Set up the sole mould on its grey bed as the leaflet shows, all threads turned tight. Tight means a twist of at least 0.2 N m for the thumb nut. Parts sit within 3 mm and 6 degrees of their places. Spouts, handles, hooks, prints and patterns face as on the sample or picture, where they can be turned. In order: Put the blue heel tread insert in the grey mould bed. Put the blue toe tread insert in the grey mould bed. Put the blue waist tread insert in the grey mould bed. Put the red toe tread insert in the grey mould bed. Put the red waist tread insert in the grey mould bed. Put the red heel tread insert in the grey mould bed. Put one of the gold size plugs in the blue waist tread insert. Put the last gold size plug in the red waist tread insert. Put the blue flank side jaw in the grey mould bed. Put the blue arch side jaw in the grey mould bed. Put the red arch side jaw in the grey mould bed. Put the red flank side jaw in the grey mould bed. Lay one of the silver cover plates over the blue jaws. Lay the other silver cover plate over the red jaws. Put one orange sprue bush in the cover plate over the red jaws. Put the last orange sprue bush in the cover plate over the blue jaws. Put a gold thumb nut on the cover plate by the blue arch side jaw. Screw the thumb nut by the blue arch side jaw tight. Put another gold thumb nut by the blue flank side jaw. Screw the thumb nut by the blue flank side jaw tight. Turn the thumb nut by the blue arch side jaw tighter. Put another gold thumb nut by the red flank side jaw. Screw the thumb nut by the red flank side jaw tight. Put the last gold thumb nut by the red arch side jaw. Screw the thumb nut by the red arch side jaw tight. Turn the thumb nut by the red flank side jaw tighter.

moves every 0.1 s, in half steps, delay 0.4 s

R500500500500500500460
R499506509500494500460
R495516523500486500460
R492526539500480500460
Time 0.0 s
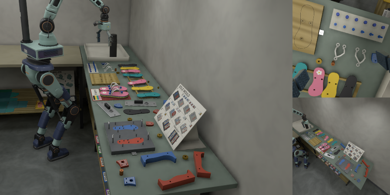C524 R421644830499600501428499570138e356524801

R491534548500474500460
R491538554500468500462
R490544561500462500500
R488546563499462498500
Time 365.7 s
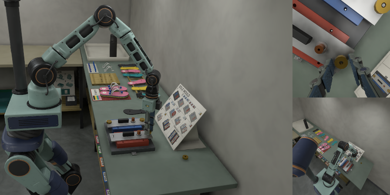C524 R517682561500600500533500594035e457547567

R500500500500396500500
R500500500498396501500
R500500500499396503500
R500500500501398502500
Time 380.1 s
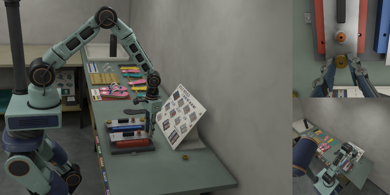C524 R517682561500600501458500591028e460546558

R496498501500536500500
R496498501500534500500
R496498501500534500500
R497498503500538500500
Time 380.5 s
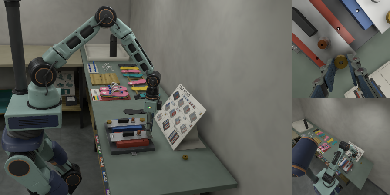C524 R517683561500600501524499597028e458548566

R497498503500560500500
R497498503500582500500
R499498503500570500500
R499498503502548499500
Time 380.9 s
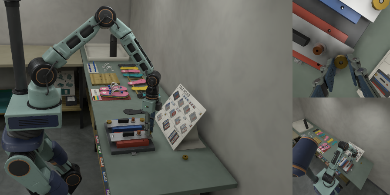C524 R517683561500600500550500586028e457548569

R499498503502536499500
R499496503500534500500
R499496503500532500500
R499496503500538500500
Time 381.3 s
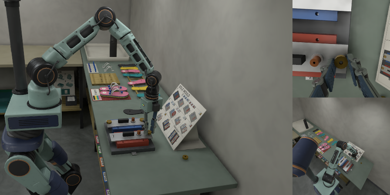C524 R517683561500600500586500552028e456551574

R499496503502562499500
R499496503501586497500
R499496504499600498500
R499496504499588498510e490522537
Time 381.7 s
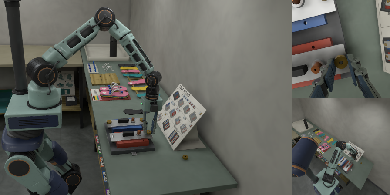C524 R517683561500600500596500527028e456552577

R501496504499516498508
R501496502500438500500
R499500498501402502500
R499502498501396502500
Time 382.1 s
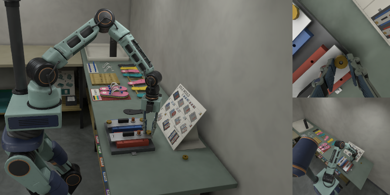C524 R517683561500600500595500468028e455555582

R500500500500396500500
R500500500500398500500
R500500500500396500500
R500500500498396501500e506488470
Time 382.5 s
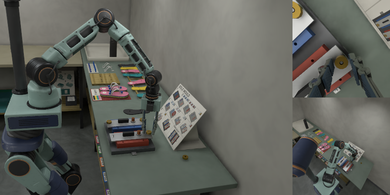C524 R517682561500600500600500492036e455553580

R500500500499398503500
R500500500501396502500
R499500498501396502500
R500500500500396500500
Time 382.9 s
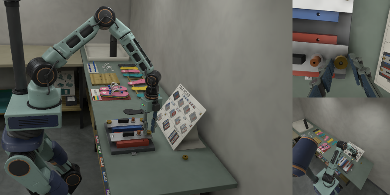C524 R517682561500600500575499566036e457549572

R501500502500396500500
R500502500500398500500
R500502500500396500500
R500500500498396501500e506498470
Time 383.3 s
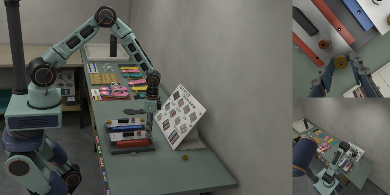C524 R516682561500600500508500600036e458547564

R498500501499396503500
R498500501501396502500
R499500498500396500500
R500500500500398500500
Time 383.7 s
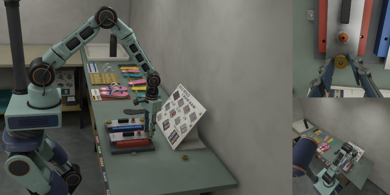C524 R517683561500600500435500576036e460546555

R501500502500398500500
R500500500500398500500
R500500500501398502500e508504468
R500502500499396503500
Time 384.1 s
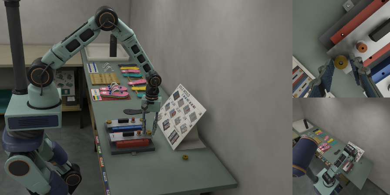C524 R517683561500600500400500506036e462545548

R500502500500396500500
R500500500500412500488
R500498500500484500500
R500500500500562500500
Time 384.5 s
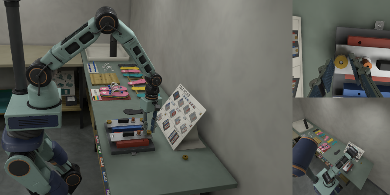C524 R517682561500600500424500435036e463546540

R501500502502598499500
R501500502501606497500
R501500502499604498494
R501500502500602500500
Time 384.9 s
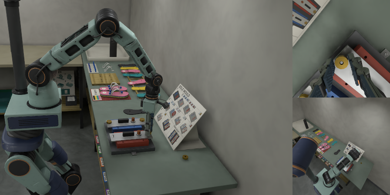C524 R517682561500600500466500406029e464547535

R500500500500604500500
R500498500500604500500
R500498500500604500500
R500498500500606500500
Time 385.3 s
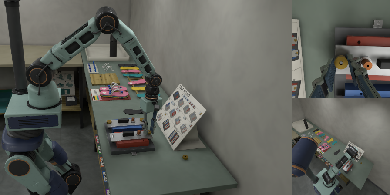C524 R517683561500600500411500455028e463546542

R500498500499602498500e488502544
R498498501499604498500
R498498501499604498500
R498498501500606500500
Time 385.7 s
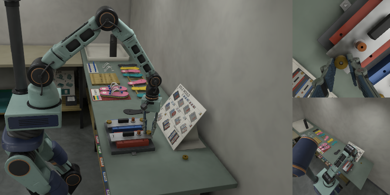C524 R517683561500600500405500532027e462545550

R498498501500604500500
R498498501500604500500
R498498501500604500500
R498498501500602500500
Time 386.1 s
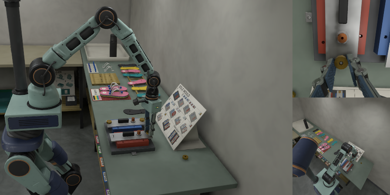C524 R517683561500600501455500589027e460546558

R498498501499604498500
R498496501499604498500
R498496501500602500500e490516544
R499496503502602499500
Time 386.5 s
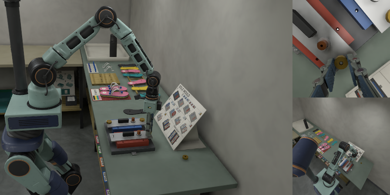C524 R517683561500600500532500595027e458548566

R499496503499602498500
R499496503499604498500
R499496503499602498500
R501496502501594497510
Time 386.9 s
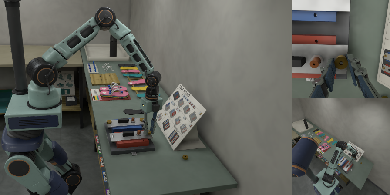C524 R517683561500600500590500544027e456551575

R501496502499546498508
R499496498499496498500
R497502499500470500500
R499502498498466501500
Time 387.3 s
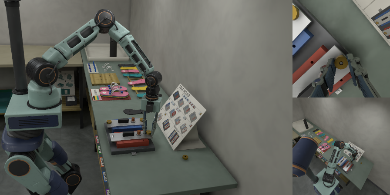C524 R517683561500600500595501468027e455555583

R500500500498466501500
R500500500501460502500
R499500498501440502500e506490481
R500500500500414500500
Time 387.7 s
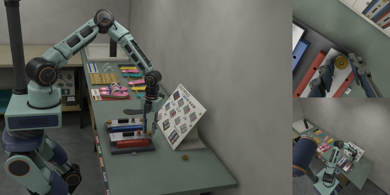C524 R517683561500600500591500459036e454555584

R500500500500402500500
R499500498500408500500
R500500500500444500500
R501500502500480500500
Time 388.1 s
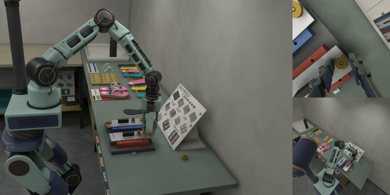C524 R517683561500600500600500492036e455554581

R500500500
hold
hold
hold
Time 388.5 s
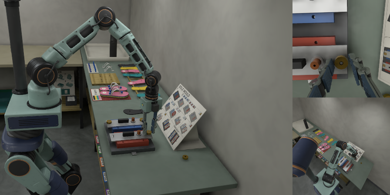C524 R517683561501600500586499551036e456550574

R500500500500542500488
R500500500500584500500
R501500502500598500500
R500500500500600500500e491522539
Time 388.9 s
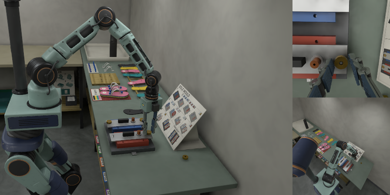C524 R517683561500600500586499552036e456550574

R500500500499602498500
R500500500499594498493
R500500500500558500504
hold
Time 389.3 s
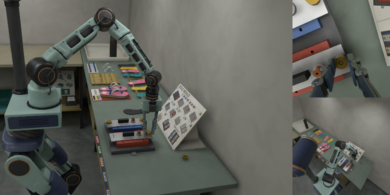C524 R517683561500600500600500506028e455553579

hold
hold
hold
hold
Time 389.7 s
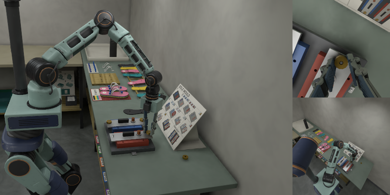C524 R517683561500600500584500445028e454557585

R500500500500500500510
R500500500500500500509
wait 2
R500488500
R500466500
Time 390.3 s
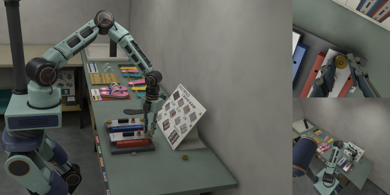C524 R517683561500600500583500444031e454557585

R504456499500494500505
R510458492500486500500
R523470488500472500500
R537484479500456500500
